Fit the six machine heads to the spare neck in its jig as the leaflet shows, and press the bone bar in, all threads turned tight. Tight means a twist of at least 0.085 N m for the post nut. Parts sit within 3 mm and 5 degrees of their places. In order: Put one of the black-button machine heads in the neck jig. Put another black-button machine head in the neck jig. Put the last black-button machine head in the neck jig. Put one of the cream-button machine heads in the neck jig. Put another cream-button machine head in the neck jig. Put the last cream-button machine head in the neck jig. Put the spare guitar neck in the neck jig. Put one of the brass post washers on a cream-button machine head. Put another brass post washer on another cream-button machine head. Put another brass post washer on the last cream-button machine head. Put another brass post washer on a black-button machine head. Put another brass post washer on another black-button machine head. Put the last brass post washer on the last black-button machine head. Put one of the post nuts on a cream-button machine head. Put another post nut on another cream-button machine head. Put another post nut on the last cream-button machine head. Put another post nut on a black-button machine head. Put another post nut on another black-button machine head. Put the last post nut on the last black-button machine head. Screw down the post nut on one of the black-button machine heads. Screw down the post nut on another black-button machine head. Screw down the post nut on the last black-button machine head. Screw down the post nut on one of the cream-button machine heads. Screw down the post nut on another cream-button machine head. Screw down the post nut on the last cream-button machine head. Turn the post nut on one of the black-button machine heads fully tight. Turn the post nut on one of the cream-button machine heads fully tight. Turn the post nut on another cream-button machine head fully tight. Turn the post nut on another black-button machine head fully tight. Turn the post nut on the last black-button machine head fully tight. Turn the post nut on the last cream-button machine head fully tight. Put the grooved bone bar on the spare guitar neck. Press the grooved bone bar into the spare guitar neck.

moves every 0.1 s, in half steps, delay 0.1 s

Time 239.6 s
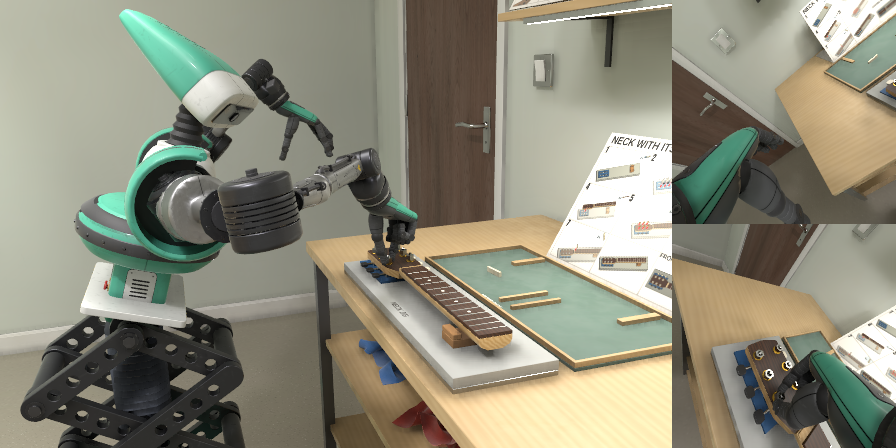C514 R527590539499600501578500563002t514535624i516559625m507545563r490543556l478542551e481541444 L484551632500600501404500473096t515512623i521394624m504394625r487393622l472396602e416548682

R502498500498616500500
R502500500498622500500e578446595
R502500500498626500500e573430614
R502498498496628500500
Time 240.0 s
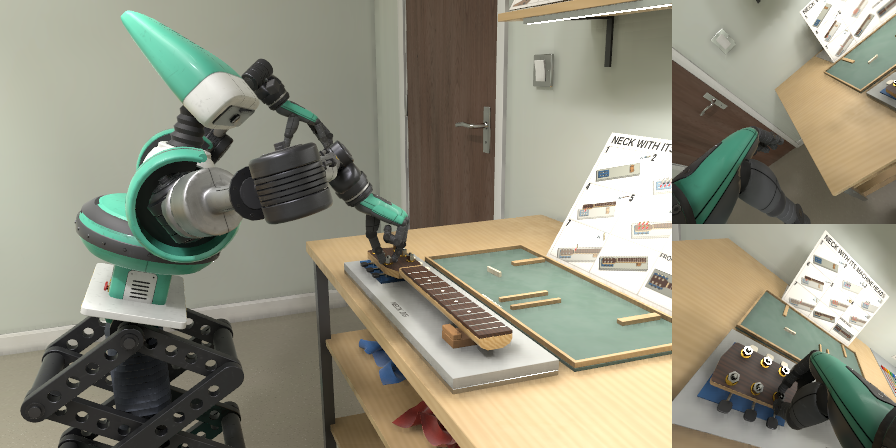C514 R528590539499600502600501499002t514535624i516558625m507545563r490543556l478542551e491535454 L484551632500600501404500473096t515512623i521394624m504394625r487393622l472396602e416548682

R502500498496628500500e551450621
R500500498496620500500e530444613
R500498496496604500500t505515495e510440596
R500498498496580502500t504510498i501493498e502458568
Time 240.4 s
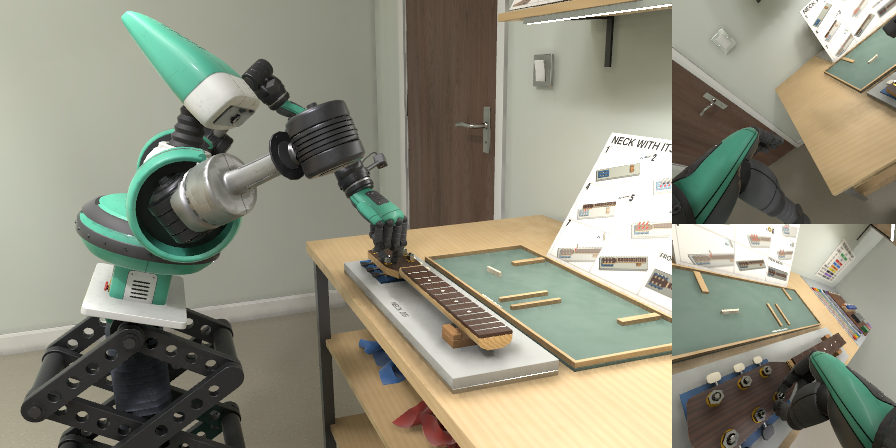C514 R528590539501600502565501424002t513535624i516558625m507545563r490543556l478542551e501523476 L484551633500600501404500473096t515512623i521394624m504394625r487393622l472396602e416548682

R500498498496548502500t500502500i500498500
R500500498498520502500t499499500i500501500
Rt500499500
R500498498500492502500t501499499i500502499
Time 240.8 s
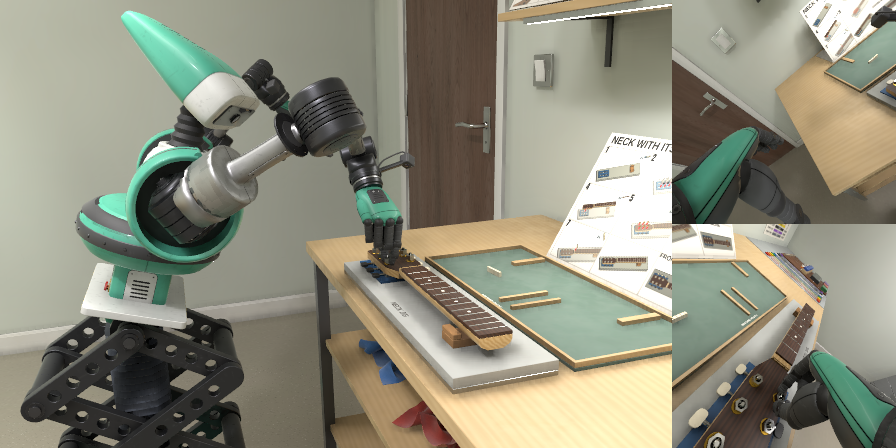C514 R527590539501600501532501405004t513533625i516559625m507545563r490543556l478542551e502518485 L484551633500600501404500473096t515512623i521394624m504394625r487393622l472396602e416548682

R500498500498466500500t501498500i500503500
R500498500498436500500t501496499i499505500m500500502r500499502l500499501
R500496500500408500500t501496500m500500504r500496504l500499503e476500437
R500494500500388500500t501497500i499503500m500498505r500499505
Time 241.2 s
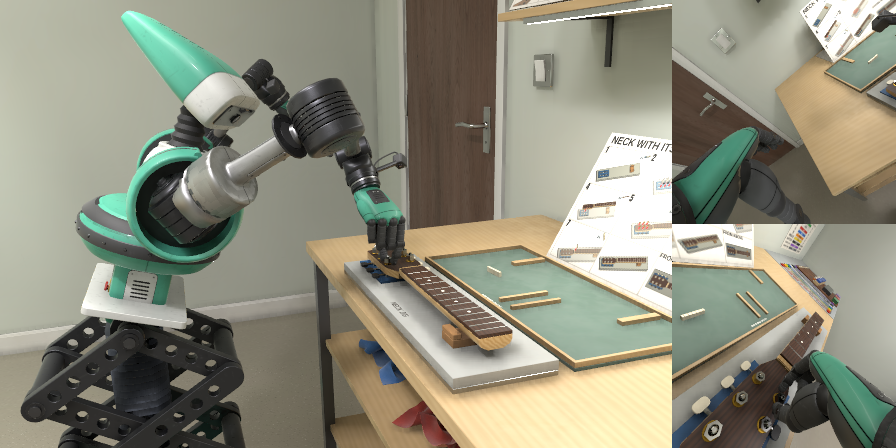C514 R528590539500600500551500414009t514530624i516562625m507545563r490543556l478541551e501518481 L484551633500600501404500473096t515512623i521394624m504394625r487393622l472396602e415548682

R498496500500380500500t501499500m499499508r500499503l501498506e464544388
R498498500500378500500i500501500r499501505l501500503
R500500500500378500500m499500505l500500503
R500498500502378500500l500500502
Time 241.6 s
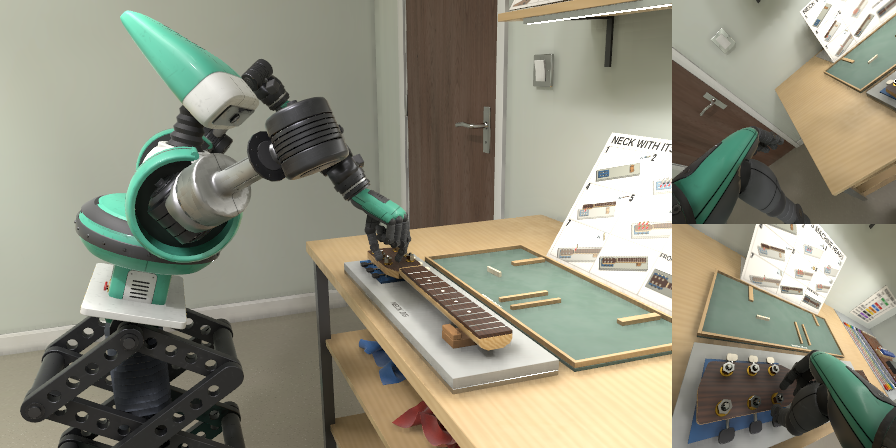C514 R528590539499600500597501476012t515528624i515566625m506543571r490541562l478539557e494525461 L484551633500600501404500473096t515512623i521394624m504394625r487393622l472396602e415548682

R498498500502382500500m500500502r500500502e435568415
R498498500502388500500
R500498500502392500500l501500501
R500500500502396502500r500499501
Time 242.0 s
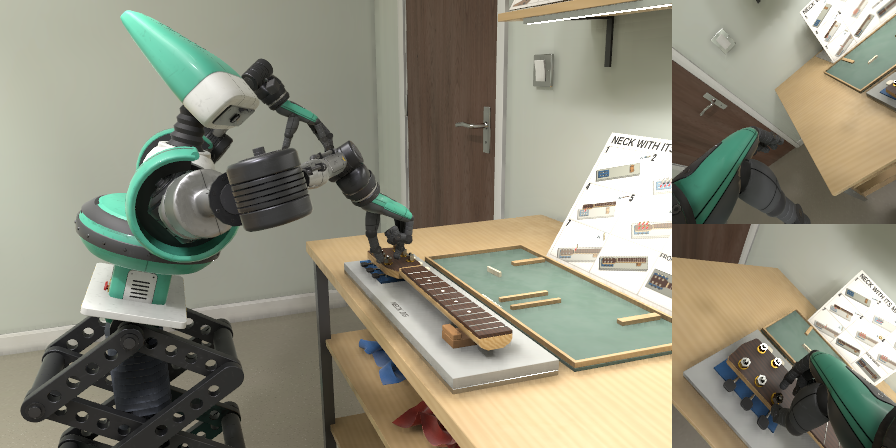C514 R528589539500600499584500555012t515528624i515566625m506543574r490541565l478539559e482538445 L484551632500600501404501473096t515512623i521394624m504394625r487393622l472396602e415548682

R502500500502398502500
R502498502502398502500
R500500502502396502500
R498500500502388502500
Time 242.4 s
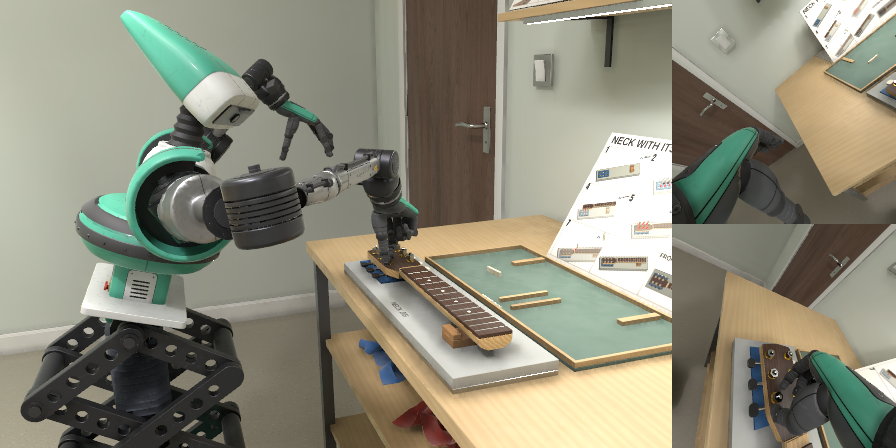C514 R528589539501600499528501596012t515528624i515566625m506543574r490540566l479539559e481542443 L484551632500600501404500473096t515512623i521394624m504394625r487393622l472396602e415548682

R498500500500382504500
R498500502500378504500e572488574
R498502502500378502500
R498502500500378502500e566492589
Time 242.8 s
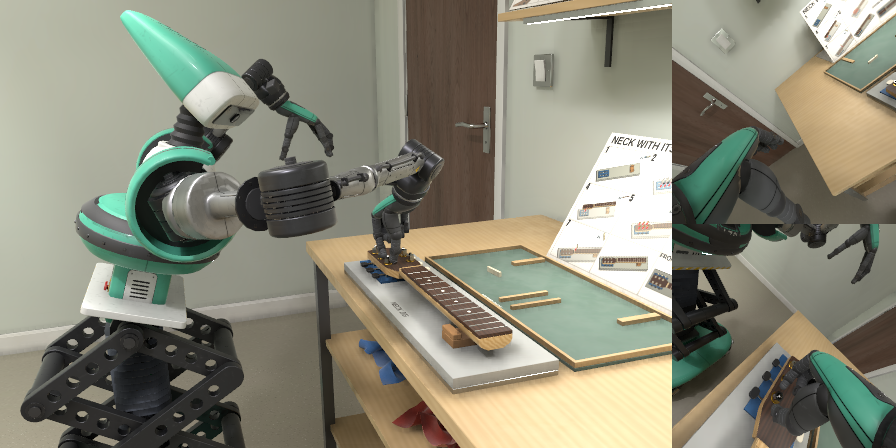C514 R527589539501600500451500587012t515528624i515566625m506543574r490540566l479539559e493541454 L484551632500600501404500473096t515512623i521394624m504394625r487393622l472396602e415548682

R498502500498382502500t500503500i500498500
R498502500498398502500t500504500i500497500e544492579
R500502500498424502500
R500500500498458500500t500503500i500497500
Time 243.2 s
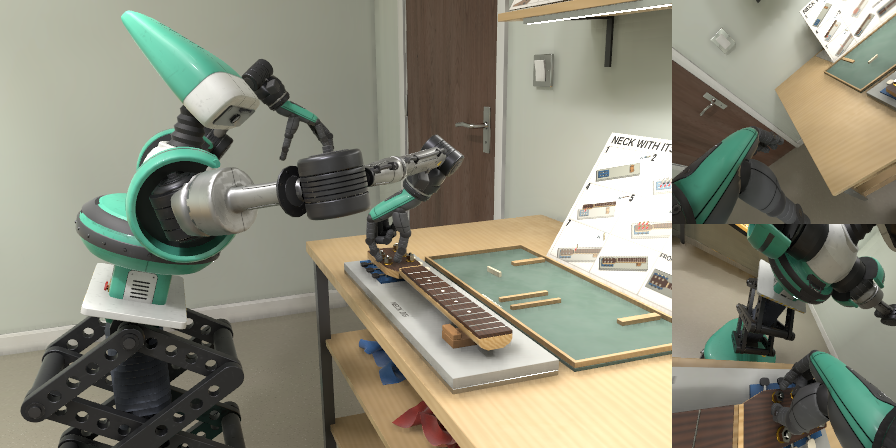C514 R527590539500600502404500526009t515530624i515565625m506543574r490540566l479539559e504540470 L484551633500600501404500473096t515512623i521394624m504394625r487393622l472396602e416548682

Rt500503500i500497500
Rt500503500i500496500
Rt500503500i500496500
Rt500503500i500496500
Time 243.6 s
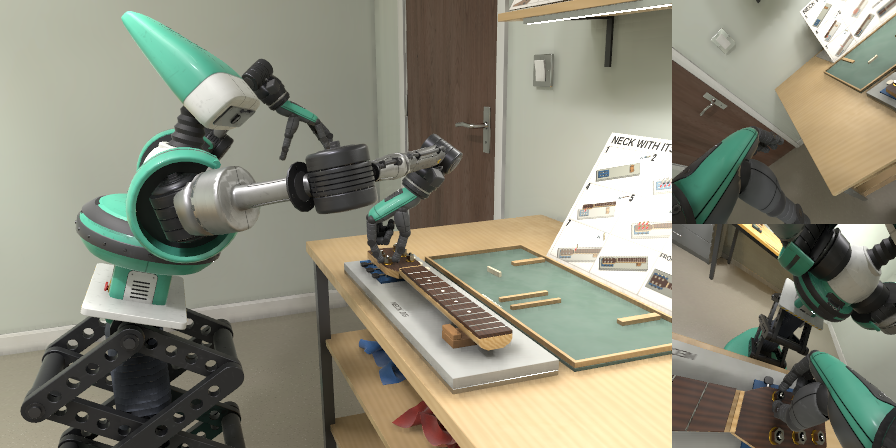C514 R527590539500600501400500508004t515533624i516561625m506543574r490540566l479539559e506540474 L484551632500600501404500473096t515512623i521394624m504394625r487393622l472396602e416548682

R498500500500520500500i500497499
R498500500500548500500t501508497i501492497m500500497r500500498l500500498
R500500500500580500500t501513495i502488495r500500497e468502439
R500500500500604500500t502513495m500500497l501500497
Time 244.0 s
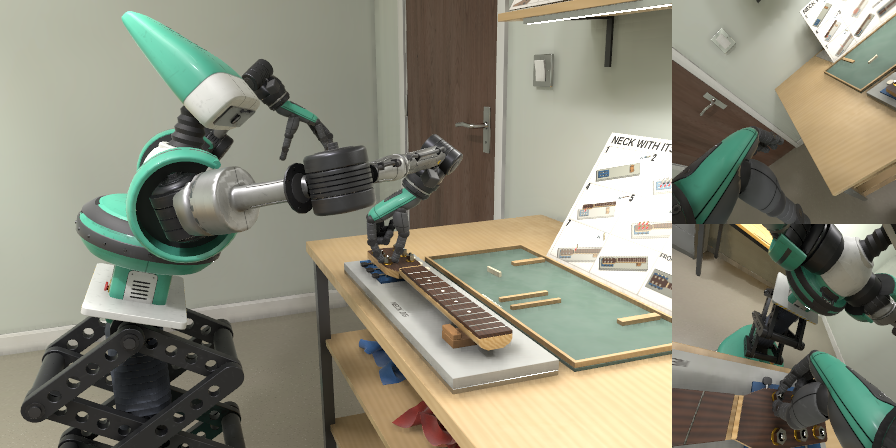C514 R527590539500600501403500522003t515534624i516559625m506544574r490540566l479539559e505540471 L484551633500600501404500473096t515512623i521394624m504394625r487393622l472396602e416548682

R500498500502618500500t502514496i502488496m500500497r500500497e443506412
R500498500502622500500m500500497r500500497l501501498
R502498500502622500500m500500497l500500498e429508416
R500498500502622500500m500500497r500500497l500500498
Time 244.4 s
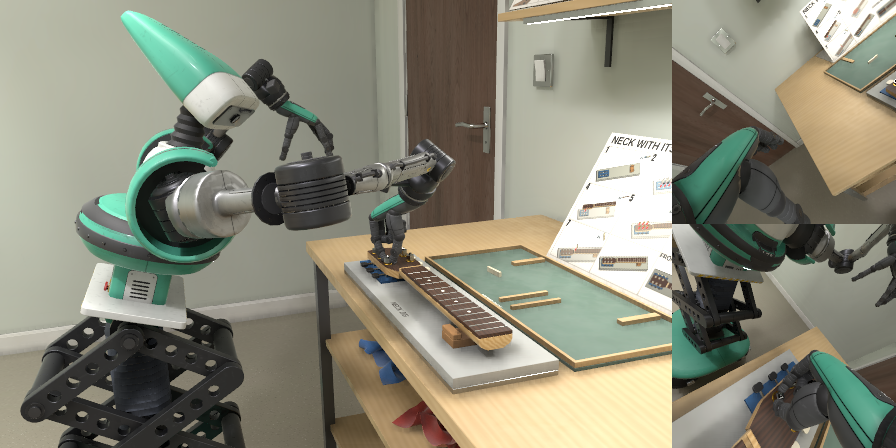C514 R527590539500600500454500589002t514535624i516558625m506544569r490540562l479540556e491542451 L484551632500600501404500473096t515512623i521394624m504394625r487393622l472396602e415548682

R500498500502616500500
R500498500502610500500m500500497r500501497l500501498
R500498500502604500500e463502476
R500498502500602498500t503514495m500500497r500501498l500501498
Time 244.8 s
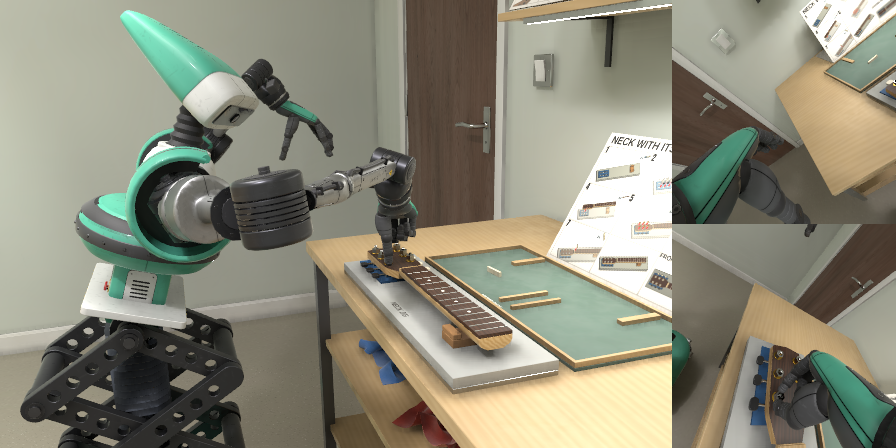C514 R528590539499600500522500598002t514535624i516559625m506544567r490540559l479540554e482544444 L484551632500600501404500473096t515512623i521394624m504394625r487393622l472396602e415548682

R500498502500602498500
R500500500500604500500
R500500500500608500500i502489496m500501498r500501499l500501499
R502498500498614500500
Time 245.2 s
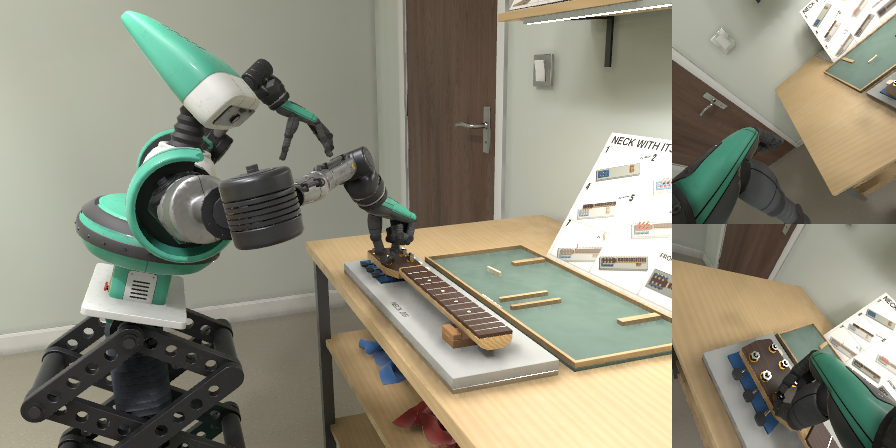C514 R528590539499600501585500553002t514535624i516558625m506544564r490541557l478541552e483540445 L484551632500600501404500473096t515512623i521394624m504394625r487393622l472396602e416548682

R502498502498620498500
R502498502498622498500r500501499e576438607
R502498500498624500500e567440619
R502500498496624500500e557450618
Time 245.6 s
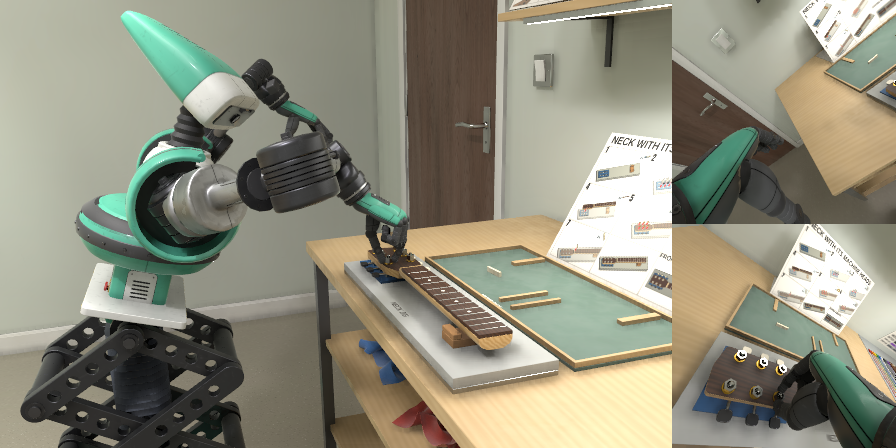C514 R528590539500600502597500475002t513535624i516558625m506545562r490542556l478542551e496529463 L484551632500600501404500473096t515512623i521394624m504394625r487393622l472396602e416548682

R500500498496622502500t505514496e537446618
R500500500496610500500e523452600
R500498498496592500500t506513496i501490497e508458580
R500498498496562502500t502506499i500496499e501468552
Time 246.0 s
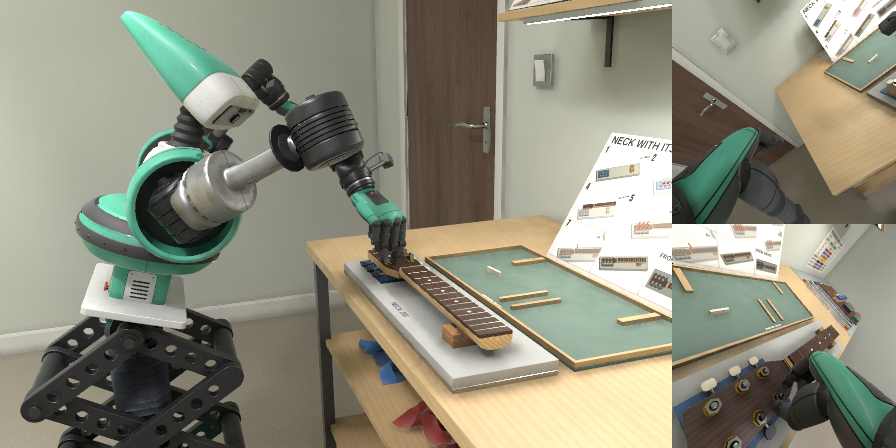C514 R527590539501600502551501414002t513535624i517558625m506545562r490543556l478542551e501520482 L484551633500600501404500473096t515512623i521394624m504394625r487393622l472396602e415548682

R500500498498532502500t499500500i500500499
Rt499499500i500501500
R500500498t500499500i500502500
R500498500498480502500t501498499i500502500
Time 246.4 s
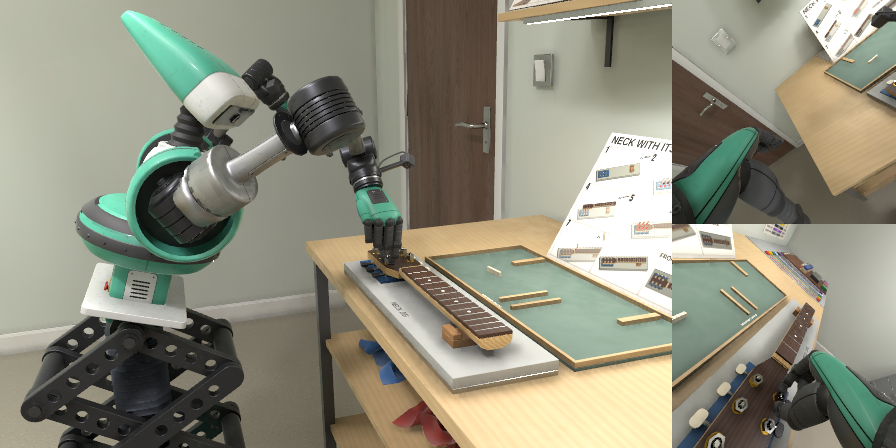C514 R527590539501600501532501405004t512533624i516559625m506545562r490543556l478542551e501518485 L484551633500600501404500473096t515512623i521394624m504394625r487393622l472396602e415548682

R500498500498452500500t501497499i500504500
R500496500500420500500t501497499i500503500
R500494498500396500500e470504421
R500494500500382500500t501498500i500501500m500499504r500500503l501498502e467532397
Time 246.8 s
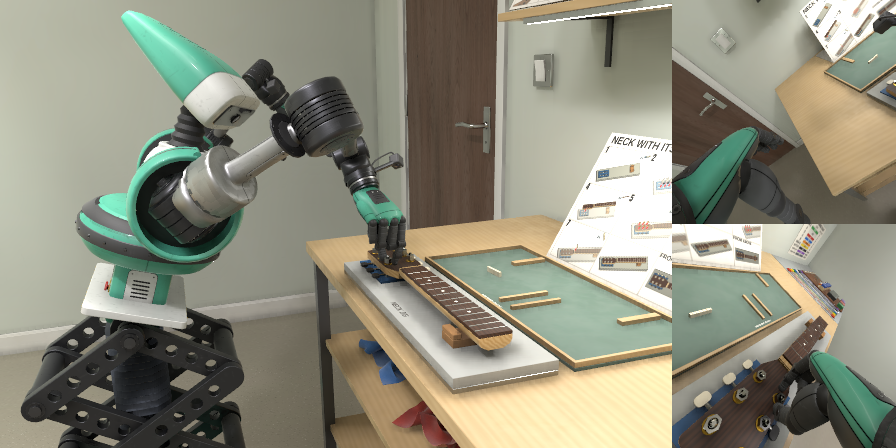C514 R528590539500600501558501418009t513530623i516563625m506545562r490543556l478542551e500518480 L484551633500600501404500473096t515512623i521394624m504394625r487393622l472396602e415548682

R498496500500378500500t501499501i499502500m500498507r500499504l500499502
R500500500500378500500t501499501m500498507l501498506
R500498502502378500500t501500501m500500504r500498506e441588384
R498498502502380500500m500500502l500499503
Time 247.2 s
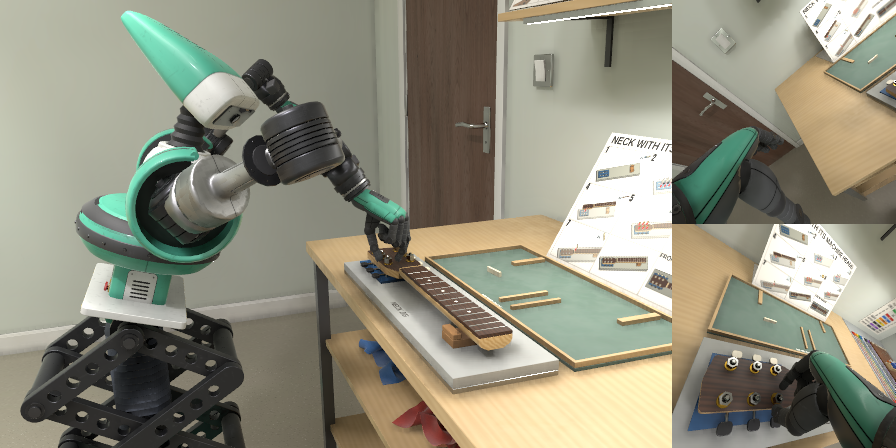C514 R528589539499600500599501487011t514528624i516565625m506543568r490542559l478540554e492526459 L484551633500600501404500473096t515512623i521394624m504394625r487393622l472396602e415548682

R498500500502384500500t501500500m500500502r500499505l500500502
R500500500502390500500m500499503r500500502l500500502
R502500500502394500500m500500502r500500502
R502498500502398502500m500500502
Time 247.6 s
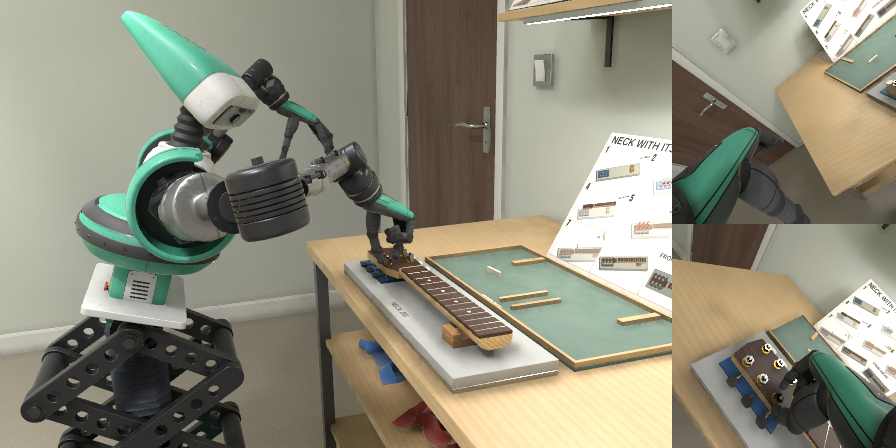C514 R528589539500600499578500562011t515528624i515566625m507542571r490540565l478539558e481541444 L484551632500600501404500473096t515512623i521394624m504394625r487393622l472396602e415548682

R500498500502398502500m500501502l500500501e507502505
R500500500502398502500
R500500500502392502500
R500500500500386504500
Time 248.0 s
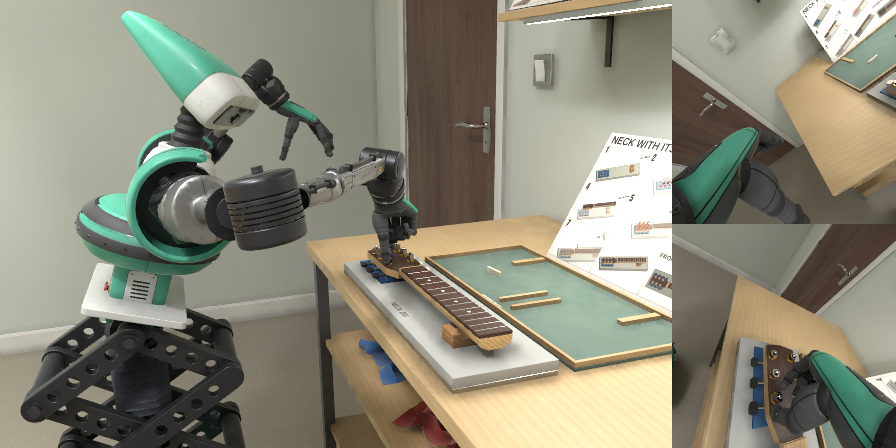C514 R528589539501600500519500598012t515528624i515566625m507543573r490540566l478539559e482543444 L484551632500600501404500473096t515512623i521394624m504394625r487393622l472396602e416548682

R498500502500380502500
R498500502500378502500
R498502502500376504500
R498502500499376504500t500501500i500501500e564494593
